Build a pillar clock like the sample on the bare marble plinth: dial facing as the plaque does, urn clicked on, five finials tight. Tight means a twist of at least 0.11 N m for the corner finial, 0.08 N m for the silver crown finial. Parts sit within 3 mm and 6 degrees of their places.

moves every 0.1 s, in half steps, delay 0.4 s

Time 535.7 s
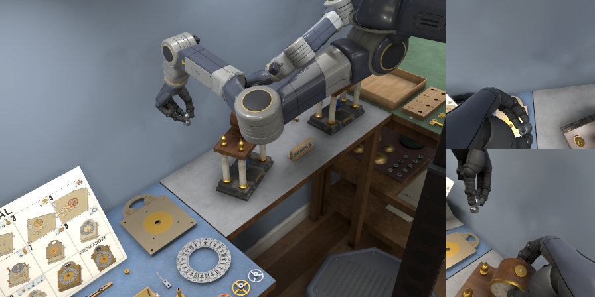C539 R501694538471593476414486549038t515520624i524574625m506574625r490542556l478542551e584649602 L460681516537593499586466462014t517469624i524440626m506441625r490457556l478459551e509631442

R503504503500502497500
R503506503498502496500
R503504503
R504504501
R504506501 Lt500482495i499510497
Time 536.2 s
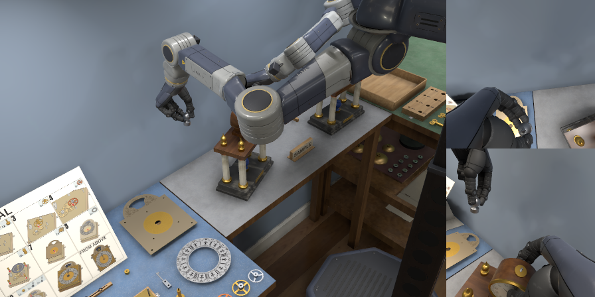C539 R501694538472593476414486549038t515520624i524574625m506574625r490542556l478542551e584649602 L461681516537593499586466462015t516470624i523440625m506441625r490457556l478459551e509631442

R504506501
R503506500
R503504500
hold
hold
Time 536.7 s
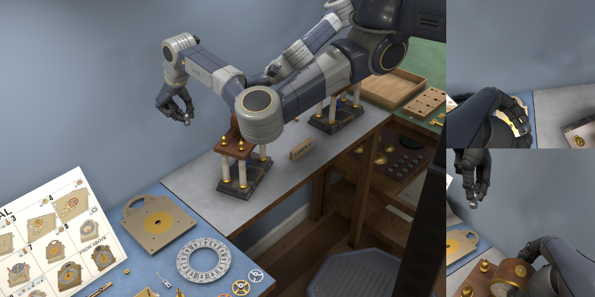C539 R501697539473593476414488549038t515520624i524574625m506574625r490542556l478542551e585650602 L460681516537593499586466462014t516469624i523440626m506441625r490457556l478459551e509631442

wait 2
R504498501t501515497i499493499m500493498
Rt501500500i500499500m500499500
Rt500499500i500501500m500501500
Rt500498500i500503500m500503500
Rt500497500i500504500m500504500
Rt500492500i500508500m500508500r500499502l500499501
Ri500505500m500505500r500497503l501498505
Rt500496500m500503500r500499506l500499503
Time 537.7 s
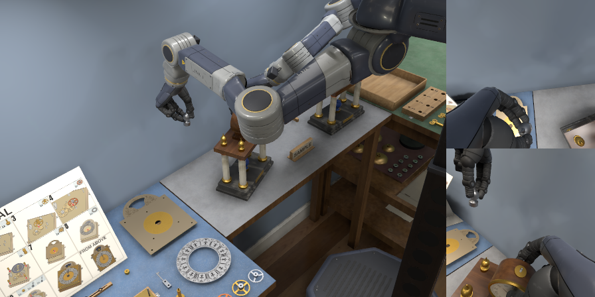C539 R501698539473593476414488549042t515518625i524575625m506575625r490542556l478542551e585651602 L460681516537593499586466462014t515469625i523440626m506440625r490457556l478459551e509631442

Rr500499504l501498506
Rr500500503
Rr500500502
Rr500500502l500500502
R503490500r500500502
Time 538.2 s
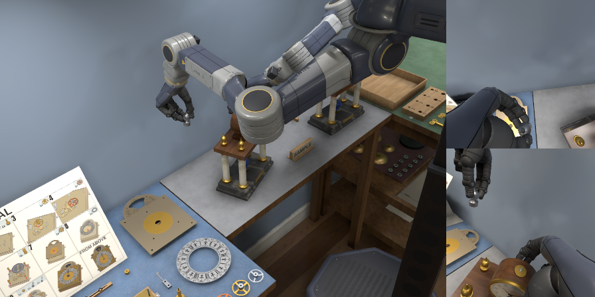C539 R501698539473593476414488549056t514510625i524582625m506582625r490540560l478540554e585651602 L460681516537593499586466462014t515469625i523440626m506440625r490457556l478459551e509631442

R503478500r500500502
R507472504r500500502e493482507 L512498505t500483494
R510470512501502499500 L525496512500496500500
R521476530503504497500 L543496521500492500500
R535482551504506496500 L559496530501490501500
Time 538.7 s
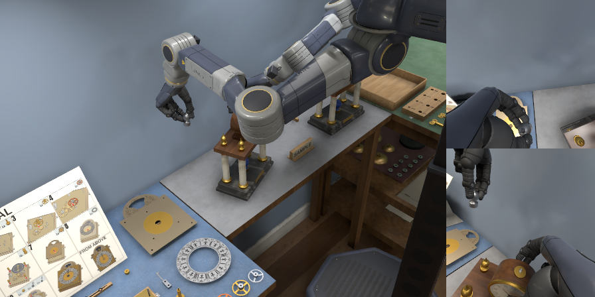C539 R501697539473593476414488549056t514511625i524582625m506582625r490540564l478539559e585651602 L460681516537593499586466462014t515469625i523440626m506440625r490457556l478459551e509631442

R548490569505506494500e540494545 L574496538500488500500
R560492577505508491500e548488552 L584496545500486500500
R567494581505508491500e556490551 L587496547500484500500
R569494579507508493500e562492548 L588496546499484499500
R567492578507508493500e564490545 L583496543500484500500
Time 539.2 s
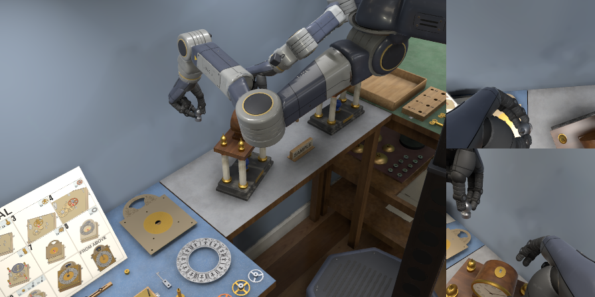C539 R506691547475594479415489552056t515511625i524582625m506582625r490540566l478539559e587648607 L470680521536593502588466467014t514469624i523440626m506440625r490457556l478459551e510632441

R567492578505508491500e568486544 L575496539500486500500
R567494578505508491500e574484541 L559500530500490500500
R566494579505508491500e578482536 L539510520500494500500
R566494579505508491500e582480532 L522512509500496497500
R567494578505510491500e583476528
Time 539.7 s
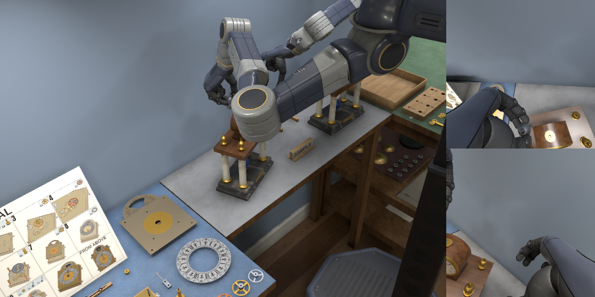C539 R524689569480597486419492558056t515511625i524582625m506582625r490540566l478539559e604645621 L493680534535593507592467481014t514469624i523440626m506440625r490457556l478459551e508634446

R567494578505510491500e589478522 L503500500500500500500
R566494576504508493500e590474515 Lt503483494
R566496576504508493500e590470509
R566494579505508491500e586466503
R566494579505508491500e585466496
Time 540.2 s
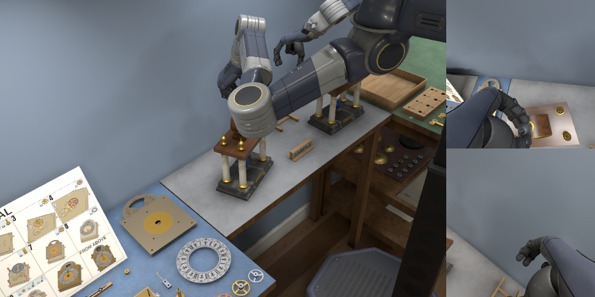C539 R542688592487599492424495564056t515511625i524582625m506582625r490540566l478539559e626640631 L500682538536593509593466485014t514469624i523440626m506440625r490457556l478459551e506635451

R566494576505508491500e582468491
R564496572505508491500e576466488
R558496567504506493500e563466485
R546494556504506493500
R534496540503504494500
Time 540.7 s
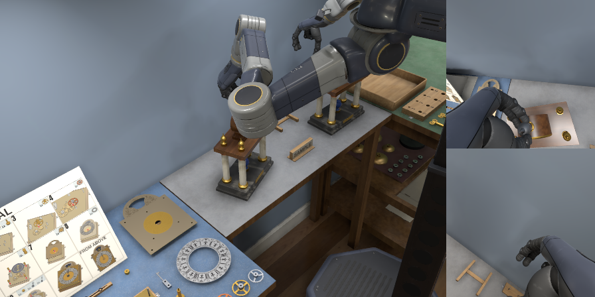C539 R560686614493600497429497570056t515511625i524582625m506582625r490540566l478539559e652632632 L500682538536593508593466485014t515469624i523440626m506440625r490457556l478459551e506635451

R522498523
R510498509501502499500
hold
R500498497500500500500
hold
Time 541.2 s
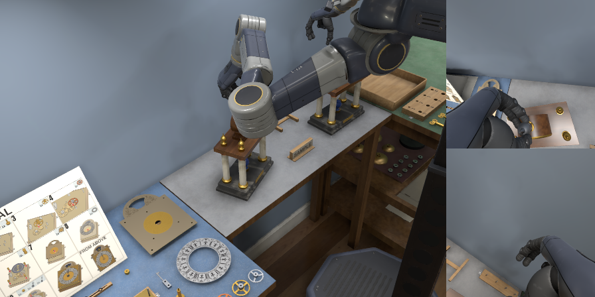C539 R573686629499600500432500573056t515511625i524582625m506582625r490540566l478539559e668624628 L500682538536593508593466485014t515469624i523440626m506440625r490457556l478459551e506635451

hold
hold
hold
R501500496
R500500494
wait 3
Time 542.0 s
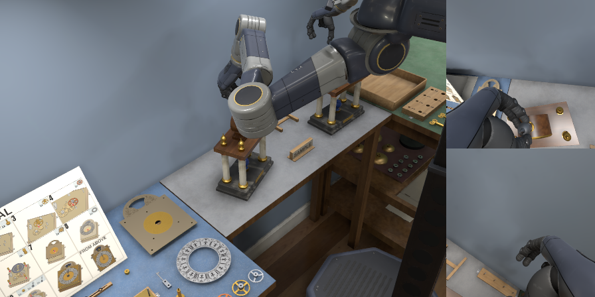C539 R574685630500600500432500574056t515511625i524582625m506582625r490540566l478539559e669624628 L500682538536593508593466485014t515469624i523440626m506440625r490457556l478459551e506635451

L500504497503500494500
L496508496505500491500
L497510497504500493500
L501508499
L503506497
L501506499
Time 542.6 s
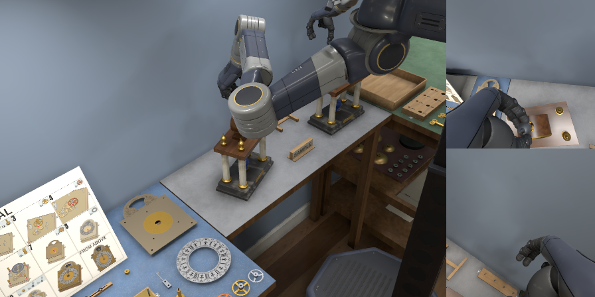C539 R574686630500600500432500574056t515511625i524582625m506582625r490540566l478539559e669624628 L500682538537592509592464485014t515469624i523440626m506440625r490457556l478459551e506636451

L501506499
hold
L503500497
hold
hold
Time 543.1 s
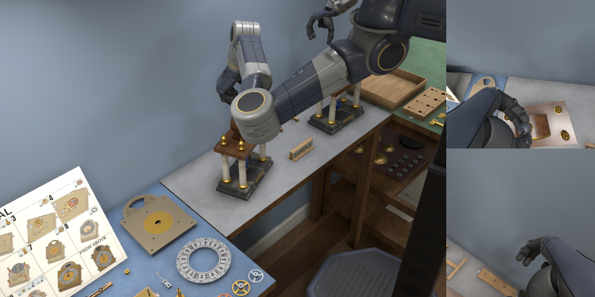C539 R574686630500600500432500574056t515511625i524582625m506582625r490540566l478539559e669624628 L500685538540591511591462484014t515469624i523440626m506440625r490457556l478459551e507638449

Lt501487496i499508497m500505497
Lt500496499i500503499m500502499
Lt500501500i500499500m500499500
Lt500502500i499498500m500498500
Lt500503500i499497500m500497500
Lt500504500i500496500m500496500
Lt500505500i500493500m500493500r500502503l500500503
Lt500502500i500495500m500495500r500502506l500501503
Lr500501504l501502506
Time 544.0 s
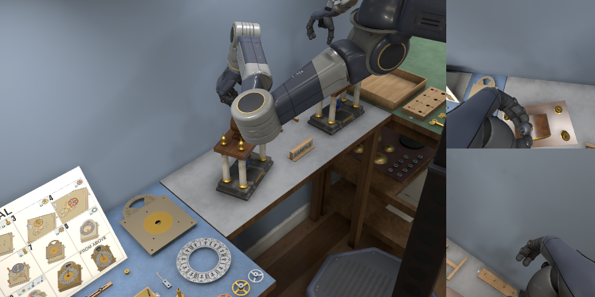C539 R574686630500600500432500574056t515511625i524582625m506582625r490540566l478539559e669624628 L500685538540591511591462484019t515472624i524438626m506438625r490457556l478459551e507638449

Lr500500502l500501503
Lr500500502l500500502
L501498499l500500502
L501498499499500501500r500500502
L504498498498502511500r500500502e495488506
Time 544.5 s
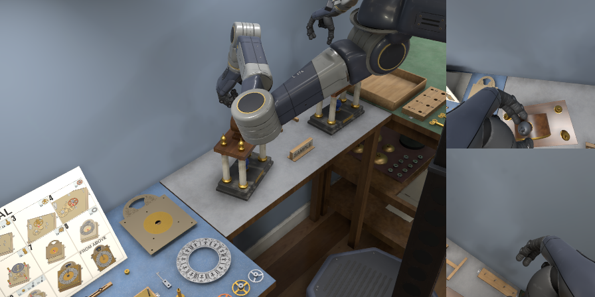C539 R574686630500600500432500574056t515511625i524582625m506582625r490540566l478539559e669624628 L500685538540591511591462484029t515476624i523431626m506432625r490459561l478460556e508638449

L506498500495502520500r500500502l501500501
L507498498495502526500r500500502l501500501
L508498500493504529500
L508496500491504530500r500501501l500500501
L508496500493502531500r500501501
L507498498496500529500e488484527
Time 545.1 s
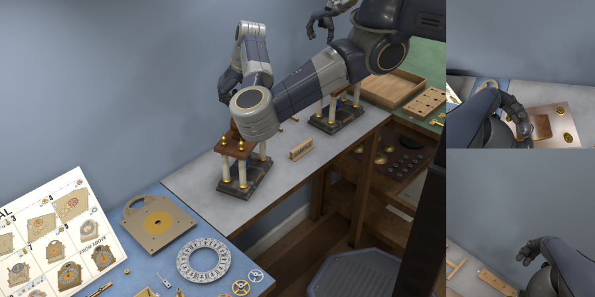C539 R574686630500600500432500574056t515511625i524582625m506582625r490540566l478539559e669624628 L500685538533594508594469484029t515475624i523431626m506432625r490459564l478460558e507636450

L506498500495500523500
L504498498496500513500
hold
hold
hold
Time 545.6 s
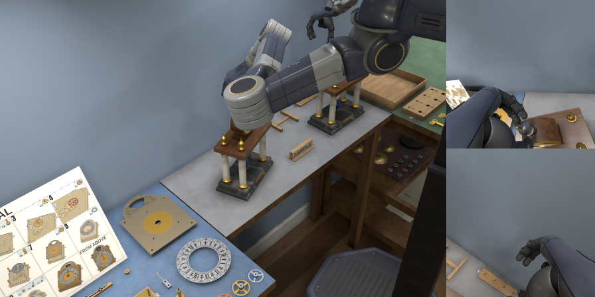C539 R574686630500600500432500574056t515511625i524582625m506582625r490540566l478539559e669624628 L501685538506600502598495483029t515475624i523431626m506432625r490460566l478460559e504633456

hold
L501500499
hold
L501500499
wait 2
L500500497500502500500t500496501i500506500m500505500
L500500500500506500500
L500500500500512500500t500495500i500507500m500505500
L501500499500524500500t500494500i500507500m500505500
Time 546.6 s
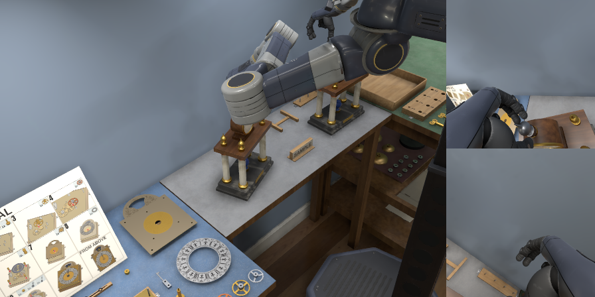C539 R574686630500600500432500574056t515511625i524582625m506582625r490540566l478539559e669624628 L501685538500600500599500483029t515475624i523431626m506432625r490460566l478460559e503632458

L501500496500556500500t500494500i500507500m500505500e516476441
L501500496500586500500t500499499i500502499m500503499
L503502494500596500500t500493498i500504498e529448418
L503502494501594499500t500488496i499506497m500504497r500500497l501500498e523428440
Re499500501 L501500496501582499500t500485496i499508498m500505498e513420468
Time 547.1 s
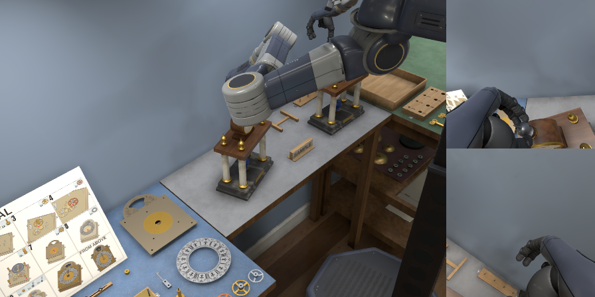C539 R574686630500600500432500574056t515511625i524582625m506582625r490540566l478539559e669624628 L501685538500600500596500473018t515471625i524438626m506437626r490460566l478460559e503631455

L498500496503566500500m500506498r500500497l501500497
L499498499503558500500i498508497r500500497
L498498496500556500500t501488496i498509497l501500498
Re499498501 L498500496500558500500r500500497l500500498e497520503
L500500497501560499500
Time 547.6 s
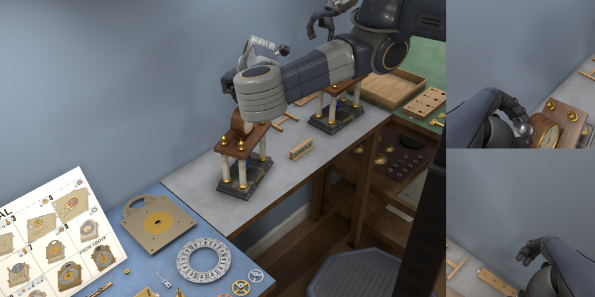C539 R574686629500600500432500574056t515511625i524582625m506582625r490540566l478539559e669624628 L501686538500600499546499411015t515469624i524439626m506438625r490460564l479460558e509615438

L501498499501564499500r500499497l500500498e492556514
L501500499500578500500
L500500500500594500500r500499498l500499498e474544558
L500500500499602499500
L501498499499604499500e466510593
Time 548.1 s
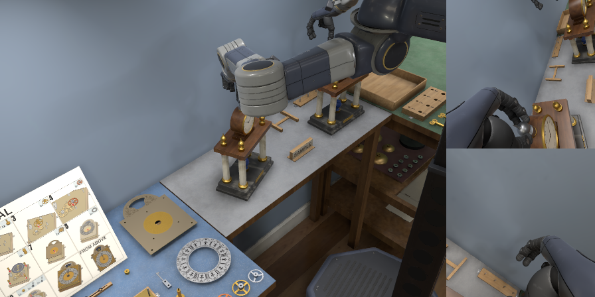C539 R574686630500600500432500574056t515511625i524582625m506582625r490540566l478539559e669624628 L500685538500600500492499400015t516469624i525440626m506439625r490460560l479460555e509615438

L501498499499602499500r500499499l500499499
L501498499497602500500e476492606
L501498499499596501500
L501498499500582500500r499499499l500499499e491486584
L503498497499550499500
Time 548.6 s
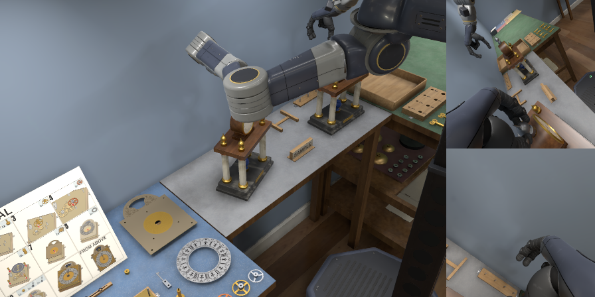C539 R574686630500600500432500574056t515511625i524582625m506582625r490540566l478539559e669624628 L500685538500600500419500442015t516469624i525440626m506439625r490459558l478459552e503625454

L503498497497518500500
hold
hold
hold
hold
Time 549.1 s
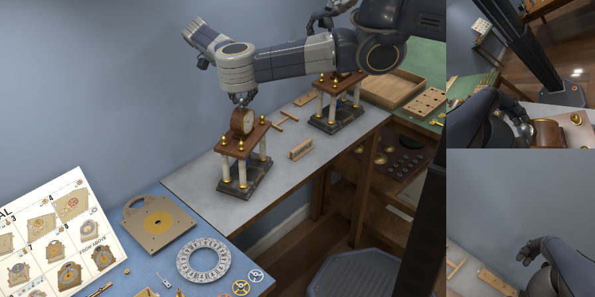C539 R574686630500600500432500574056t515511625i524582625m506582625r490540566l478539559e669624628 L500685538500600500401500515015t516469624i525440626m506439625r490458556l478458551e499623475

L501496499
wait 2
L500496497501490501500t500489497i498507498m500505498r500499500
L500494497501472501500t500496499i499503499m500502499
L501496496500442500500t500501500i500499500m500499500r500501500e505506447
L501496496500414500500t501502500i500498500m500498500r500501500
L501498496501400501500t501503500i500496500m500497500e517506404
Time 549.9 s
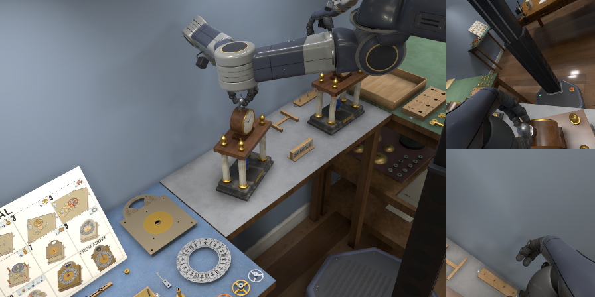C539 R574686630500600500432500574056t515511625i524582625m506582625r490540566l478539559e669624628 L500685538500600499401500516015t516469624i525440626m506439625r490458556l478458551e499623476

L503500497503398500500t501504500i500496500m500497500
L503498497503398500500t500502500i500494500m500496500r500501502l500500502e529496410
L501498499501398501500r500501506l501502505
L501500499500404500500m500499500r500501505l501503506e528472434
L503500500503412500500i499500500l500501503e518440457
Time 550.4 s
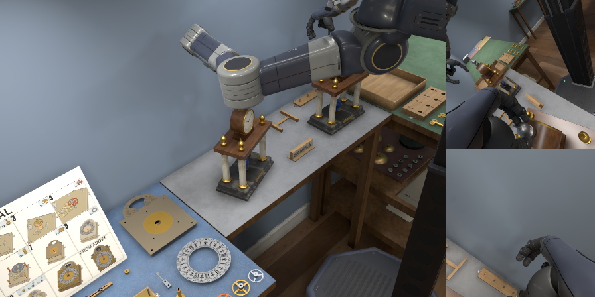C539 R574686630500600500432500574056t515511625i524582625m506582625r490540566l478539559e669624628 L500685538499600499410499456020t515472624i524438626m507436626r490458556l478458551e501624459

L504500498501426501500r500500502l500500502e509418484
L503498497501440501500r500500502l500500502
L503498500501448501500r500500502
L504500498501452499500r500500502e498448520
L506500497500450497500r500500502l501500501e497502506
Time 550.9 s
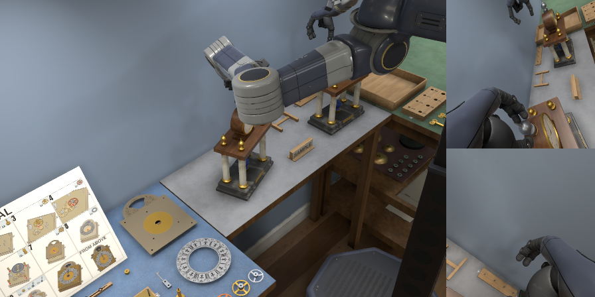C539 R574686630500600500432500574056t515511625i524582625m506582625r490540566l478539559e669624628 L500685538500600499481499402027t516474624i524432626m507432626r490459561l478460556e508616439

L504500498500444500500r500500502e497564486
L500500500501440501500e495604487
L499498499501432501500l500501501e493600507
L499498499500418500500
L500498500499406501500
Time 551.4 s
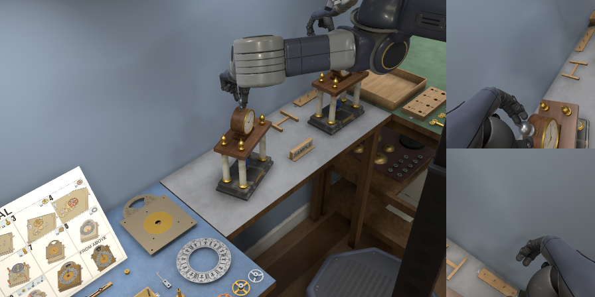C539 R574686630500600500432500574056t515511625i524582625m506582625r490540566l478539559e669624628 L501685538501600499531499405027t515474624i523432626m507432626r490459564l478460558e509602441

L501498501499408501500e469546593
L501498501499422501500
L501500499499454501500
hold
hold
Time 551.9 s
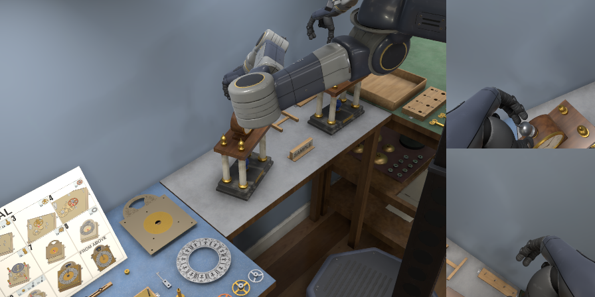C539 R574685629500600500432500574056t515511625i524582625m506582625r490540566l478539559e669624628 L500685538500600501586500449027t515474624i523432626m507432626r490459566l478461560e506626447

hold
hold
hold
hold
L503502500
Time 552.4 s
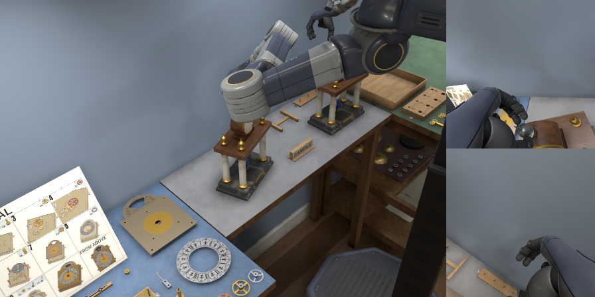C539 R574686630500600500432500574056t515511625i524582625m506582625r490540566l478539559e669624628 L500685538499600501599501483027t515474624i523432626m507432626r490459566l478461560e503631458

hold
hold
L500498497t500499500i500503500m500502500
L501498496500502500500t500495500i500507500m500506500
L501498496500504500500
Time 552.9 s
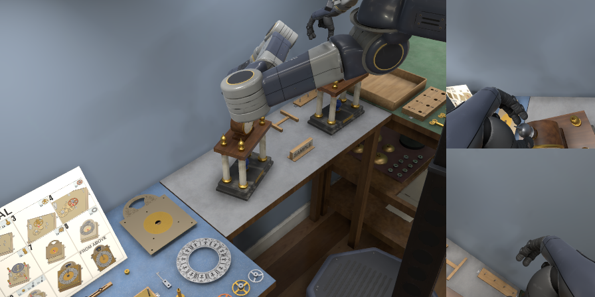C539 R574686630500600500432500574056t515511625i524582625m506582625r490540566l478539559e669624628 L500685538500600500599500483027t515474624i523432626m507432626r490459566l478461560e502631459

L503500497500512500500t499495500i500507500m500506500e501490487
L503500497500526500500t499501500i500502500m500506500
L501500496500556500500t500496499i500504499m500502499e516476438
L501502496499584499500t500491498i499505498m499504498r500500498l501499498e525458417
L504500496500594500500t501486496i499506497m499504497r500500497
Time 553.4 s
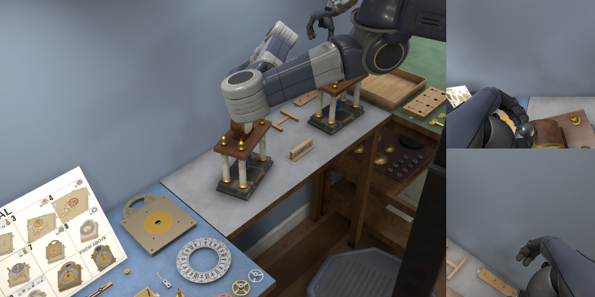C539 R574686630500600500432500574056t515511625i524582625m506582625r490540566l478539559e669624628 L500685538500600500598500480019t516471625i524438626m507438626r490459566l478461560e503630458

L504500496501592499500t501486496i499507497l501499497e524434441
L501498496501580499500r500500497e516422468
L500498497501564499500t500489497i499508498m500505498r500500497l500500498
L499498499503556500500l500500498
L499498499501556501500r500500497l500500498
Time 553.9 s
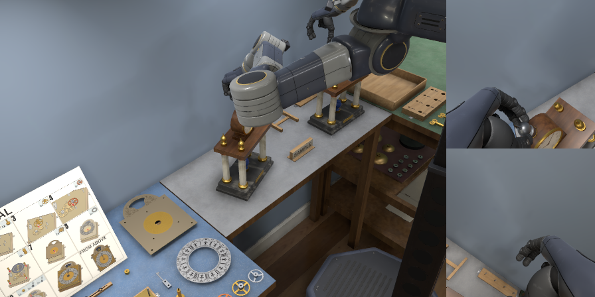C539 R574686629500600500432500574056t515511625i524582625m506582625r490540566l478539559e669624628 L501686538500600499565499424015t516470624i524439626m506440625r490459564l479460558e507622442

L500498497500556500500e497514503
L500498497500558500500i498508497r500499497l500499498
L500498497501562499500e493554507
L501498499500572500500
L501498499500588500500r500499498l500499498
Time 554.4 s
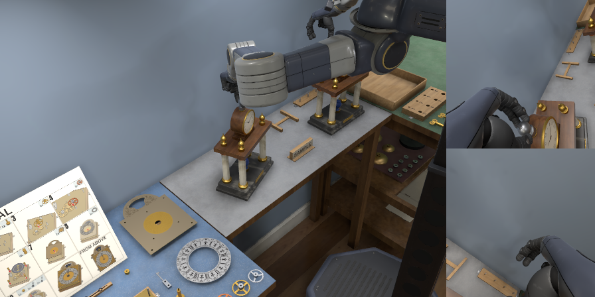C539 R574686630500600500432500574056t515511625i524582625m506582625r490540566l478539559e669624628 L500686538499600499511499401015t516469624i524439626m506439625r490460560l479460555e510609438

L501498499500600500500e470538571
L501500499500604500500
L503500500499602501500e468500600
L501498499499602501500
L500498497499596501500e480486601
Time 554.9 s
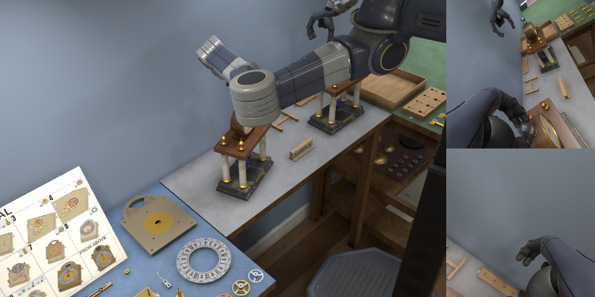C539 R574686629500600500432500574056t515511625i524582625m506582625r490540566l478539559e669624628 L500685537500600500444500417015t516469624i524439625m506440625r490458557l478459552e507622443

L501498499499588501500
L501498499499562501500
L500498497500526500500
L501498496500506500500
hold
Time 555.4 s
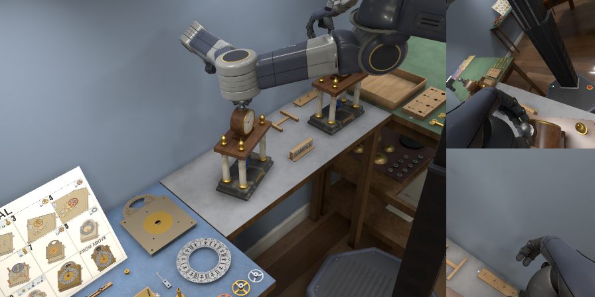C539 R574686630500600500432500574056t515511625i524582625m506582625r490540566l478539559e669624628 L500685538500600500400500497015t516469624i524439625m506440625r490458556l478458551e500623468

hold
hold
hold
L500496497
hold
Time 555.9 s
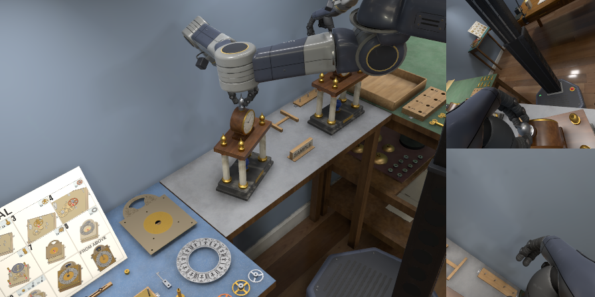C539 R574686630500600500432500574056t515511625i524582625m506582625r490540566l478539559e669624628 L500685538500600500401500517015t516469624i524439625m506440625r490458556l478458551e499623476

L501496496
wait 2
L501496499500488500500t500492498i499506499m500503499r500499500
L500496497500472500500t500498500i500502500m500501500r500499500e501494479
L501496496500442500500t500501500i500499500m500499500r500501500
L501496496499414501500t501502500i500497500m500498500r500501500
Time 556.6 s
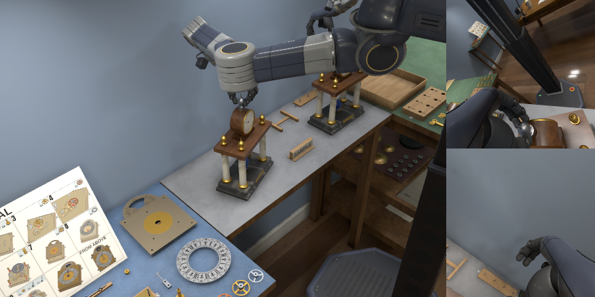C539 R574686630500600500432500574056t515511625i524582625m506582625r490540566l478539559e669624628 L500685538500600500401500516015t516469624i524439625m506440625r490458556l478458551e499623475

L501498496501400501500t501503499i500496499m500497499e517510407
L500498494501396501500t501504500i500496500m500497499
L501500496503396500500t500502500i500497500e530496408
L501500499503398500500t500501500
L501498499501402501500e528462434
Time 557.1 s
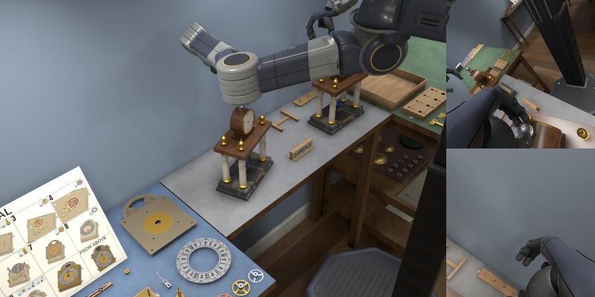C539 R574686630500600500432500574056t515511625i524582625m506582625r490540566l478539559e669624628 L500685538500600499406499466020t515471625i524437626m506436626r490458556l478458551e500624465

L503498500501406501500e519428458
L503500500501422501500e511412483
L503498500503440500500
L504500498501450499500e501438517
L504500498500452500500i500499500e499466513
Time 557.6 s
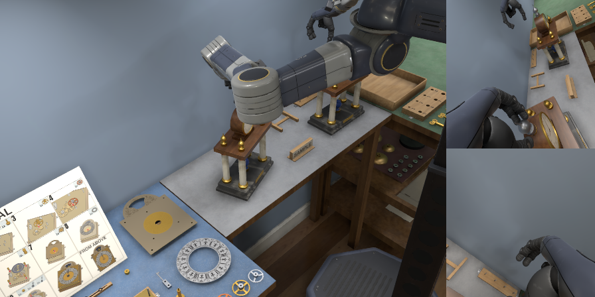C539 R574686629500600500432500574056t515511625i524582625m506582625r490540566l478539559e669624628 L500685537500600499474499403026t516474624i524433626m506433625r490458556l478458551e508619441

L504500498500448500500m500499500r500500503l501502502e498522496
L504500498500444500500l501502503e498578482
L501498499501438501500r500501503l501502503e494594492
L499498499501430501500r500501506l500501505
L500498500500416500500t499500500
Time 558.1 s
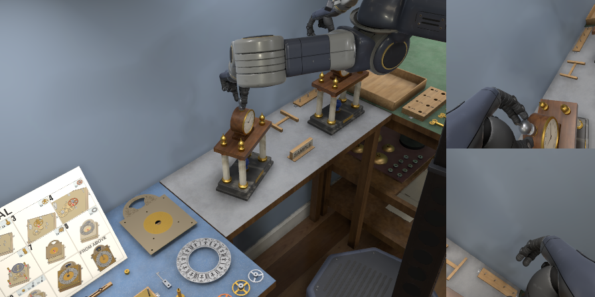C539 R574686630500600500432500574056t515511625i524582625m506582625r490540566l478539559e669624628 L500685537500600499528499404026t516474624i524433626m506433625r490458556l478458551e509601441

L501498501499406501500l500501503e467554581
L501498501499408501500r500500502l500500502
L501500501499428501500r500500502e477530582
L503500497499462501500
hold
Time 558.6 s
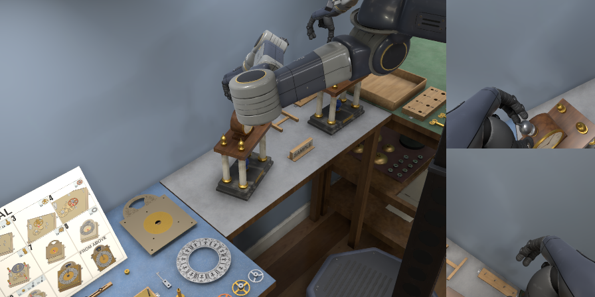C539 R574686629500600500432500574056t515511625i524582625m506582625r490540566l478539559e669624628 L500685537501600500583500444027t515474624i524432626m506432625r491460564l478461557e507621443

hold
L503500497
Lt500496500i499507499m500505500
L501502501499502499500
L504504501500508500500t500496500i500506500m500505500
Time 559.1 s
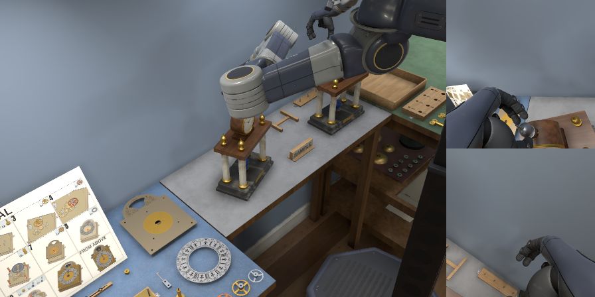C539 R574686630500600500432500574056t515511625i524582625m506582625r490540566l478539559e669624628 L500685538499600500599501483027t515474624i524432626m506432625r491460566l478461559e502628458

L504504498500516500500t500499500i500499500m500505500
L503502497500532500500t500501500i500499500m500502500
L503502497500566500500t500496499i499503499m500501499e518470433
L503500497500590500500t501491498i499505499m500503498r500500497l501499498
L503498494501594499500t501490498i499506499m500504498e531444425
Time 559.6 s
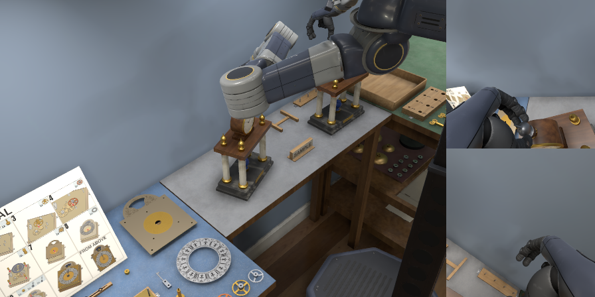C539 R574686630500600500432500574056t515511625i524582625m506582625r490540566l478539559e669624628 L501685538500600500598500479019t515471624i524438626m506437625r491460566l478461559e502628458

Re496500502 L504498496501588499500t501490497m500505498l501499497e522428452
L501498499500574500500t500490497i499507498r499500497e510418480
L499498499501560499500l500500498
L499498499501552499500r500500497l500500498
L497498497501552501500r500500497l500500498e501492499
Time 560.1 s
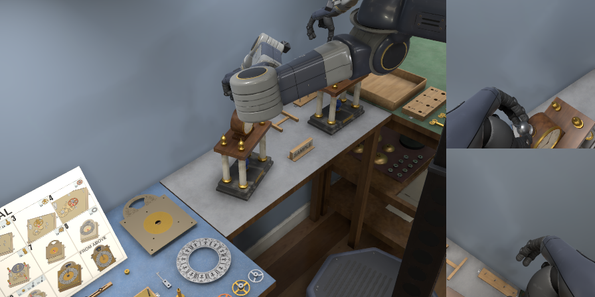C539 R574686629500600500432500574056t515511625i524582625m506582625r490540566l478539559e669624628 L501686538500600499562499421016t516469624i523438626m506438625r491460563l479460557e507619442

L500498497501554501500
L500498497500556500500r500499497l500499498e497552494
L501496499501558499500
L501498499500568500500
L501498499500586500500t499490497r500499499l500499498e479552543
